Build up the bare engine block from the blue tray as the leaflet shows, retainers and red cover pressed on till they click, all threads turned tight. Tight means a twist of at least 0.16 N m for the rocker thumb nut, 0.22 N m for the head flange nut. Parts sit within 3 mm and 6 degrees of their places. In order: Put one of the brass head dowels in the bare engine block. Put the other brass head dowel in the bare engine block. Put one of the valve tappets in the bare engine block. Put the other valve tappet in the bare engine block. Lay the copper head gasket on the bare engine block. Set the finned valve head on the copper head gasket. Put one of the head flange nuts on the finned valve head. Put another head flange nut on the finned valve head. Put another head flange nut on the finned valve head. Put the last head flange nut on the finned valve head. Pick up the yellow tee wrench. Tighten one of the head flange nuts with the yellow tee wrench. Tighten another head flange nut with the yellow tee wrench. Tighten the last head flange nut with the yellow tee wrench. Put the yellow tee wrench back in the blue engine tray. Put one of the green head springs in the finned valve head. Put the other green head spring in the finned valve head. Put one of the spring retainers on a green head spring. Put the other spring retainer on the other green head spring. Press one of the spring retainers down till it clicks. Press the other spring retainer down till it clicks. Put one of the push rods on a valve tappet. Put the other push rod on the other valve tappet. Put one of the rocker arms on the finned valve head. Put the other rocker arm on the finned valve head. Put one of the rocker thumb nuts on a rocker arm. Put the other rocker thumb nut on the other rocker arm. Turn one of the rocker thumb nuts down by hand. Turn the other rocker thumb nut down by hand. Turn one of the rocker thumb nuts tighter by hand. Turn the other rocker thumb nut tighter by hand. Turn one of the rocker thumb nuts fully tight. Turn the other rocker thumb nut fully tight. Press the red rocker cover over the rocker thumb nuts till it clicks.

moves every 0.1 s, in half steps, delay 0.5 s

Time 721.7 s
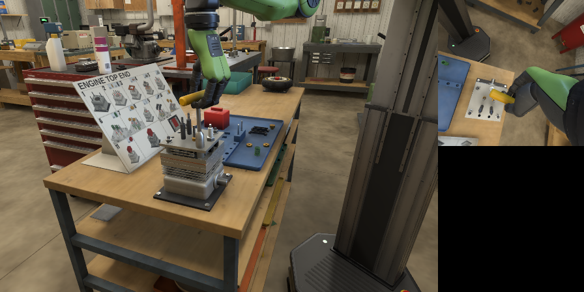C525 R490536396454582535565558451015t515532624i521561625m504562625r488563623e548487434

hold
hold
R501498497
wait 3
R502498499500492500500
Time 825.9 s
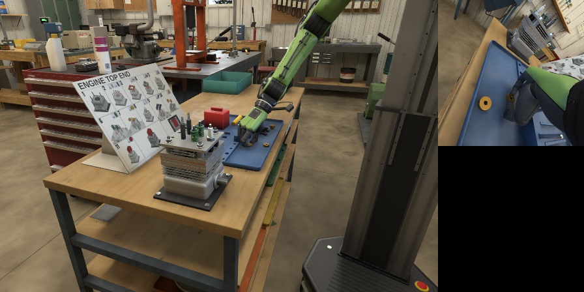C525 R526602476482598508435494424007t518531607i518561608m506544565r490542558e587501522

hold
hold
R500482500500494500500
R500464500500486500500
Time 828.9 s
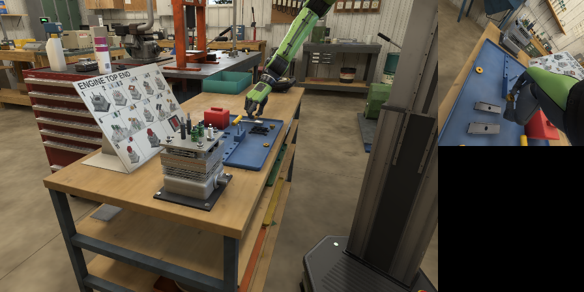C525 R534586504482598507436494424007t518531607i518561608m506545564r490542558e595484547

R471476488503478510500
R442486476504498518500
R419492465503514524500
R411496459504526526500
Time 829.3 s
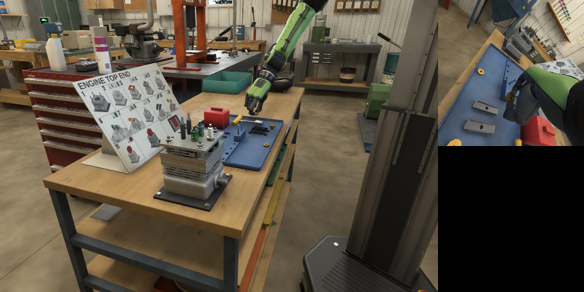C525 R533581504480598504449494414007t518531607i518561608m506545564r490542558e588476549

R411498453503532524500
R412498442502534520500
R414496429501536516500
R419490417499536511500
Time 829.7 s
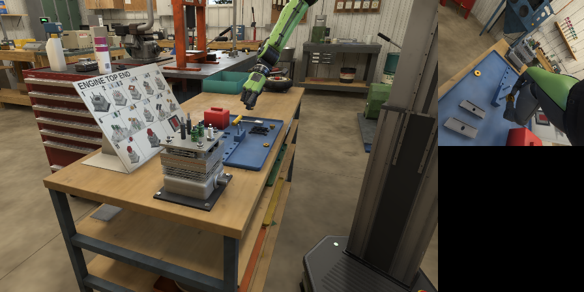C525 R526576502473596504460492409007t518531607i518561608m506545564r490542558e585475548

R426486406498532507500
R439480400498528501500
R448474397497524497500t499503498
R456468396494518496500
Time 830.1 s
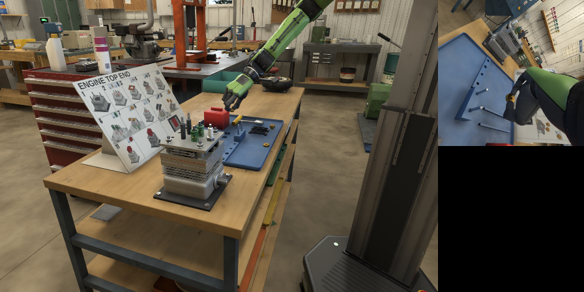C525 R505575491458590514441485421007t518531607i518561608m506545564r490542558e587495536

R465464396494514494500
R473460397493510492500
R480456397494508489500
R486450397494506489500
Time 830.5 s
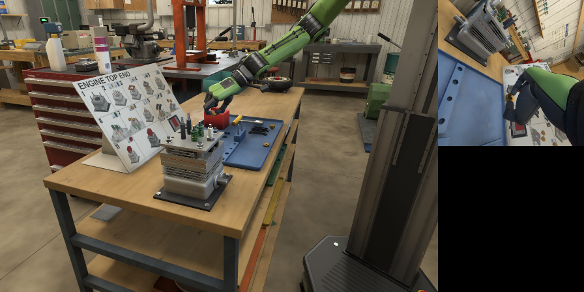C525 R492573474459588522426482435007t518531607i518561608m506545564r490542558e585507521

R491446398493502490500
R494444401493500490500
R499442404494498489500
R501438405494496489500
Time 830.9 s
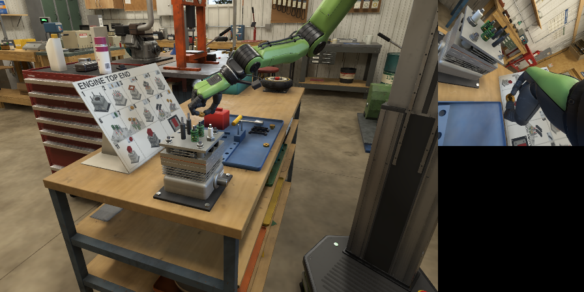C525 R484564449467592522418484445007t517531607i518561608m506545564r490542558e577516494

R504440408494494489500
R508458420495492491500
R508486434496492493500
R506518460497494497500
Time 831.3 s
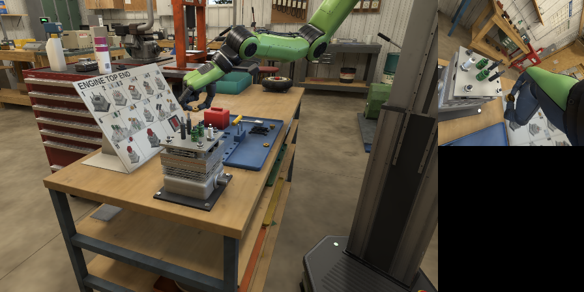C525 R483554430474595519416488447007t517531607i518561608m506545564r490542558e572515481

R503536482497496499500
R503530495
hold
hold
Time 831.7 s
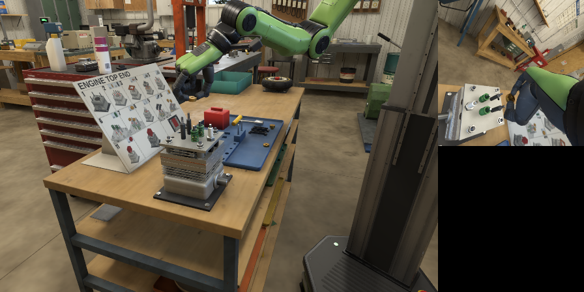C525 R484543411481597515418492444007t517531607i518561608m506545564r490542558e568512464

R502500499
hold
hold
hold
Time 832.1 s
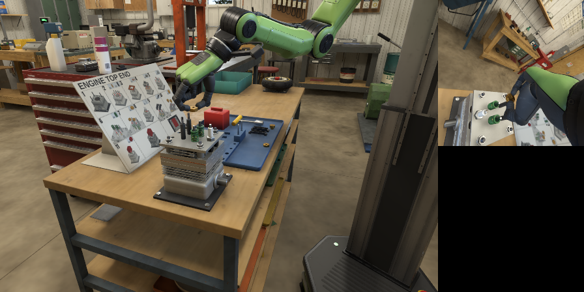C525 R484548406482598513419493442007t517531607i518561608m506545564r490542558e568511460

hold
hold
R501498502
hold
hold
